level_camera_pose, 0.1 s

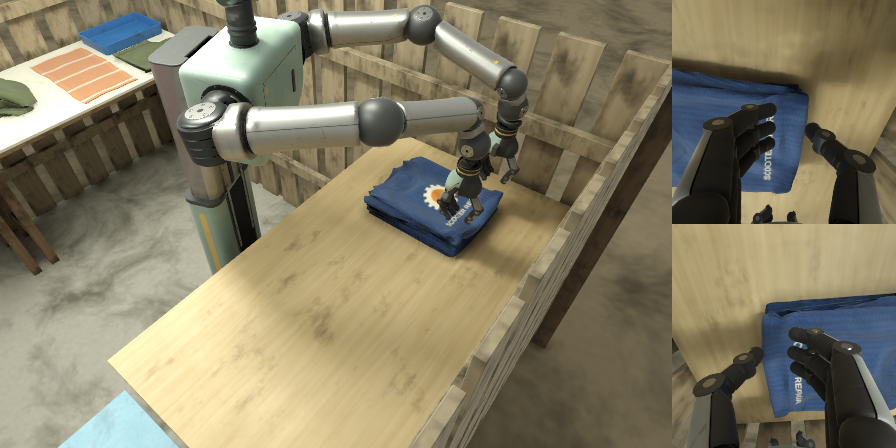R 316 916 913, 0 100 0, -77 0 64, 27, tips 0 -33 145, 23 15 145, 0 11 145, -23 14 145. L 452 914 1071, 1 100 0, 77 -1 -64, 34, tips 0 34 145, 23 -17 146, 0 -17 146, -23 -17 146. Base. Camera 1056, -1 72 69, 100 2 0
R579729478500600500423500564027t500500500i500500500m500500500r500500500 L613728518501600500577499436034t500500500i500500500m500500500r500500500 B500500500

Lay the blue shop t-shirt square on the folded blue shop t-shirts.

R577725479499600500423499564052t500494500i500522502m500523502r500522502 L611725520501600500577499436057t500507499i500480501m500480501r500479501
